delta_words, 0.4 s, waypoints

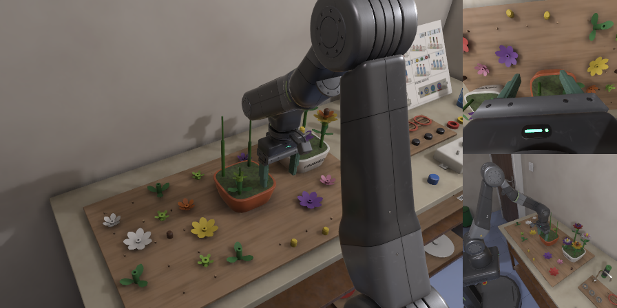R 119 650 764, -1 100 0, -85 -1 -52, 81. Base. Camera 794, 0 60 80, 100 0 0

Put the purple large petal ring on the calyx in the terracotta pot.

R right 91 down 73 away 28 ccw 2 B500500500
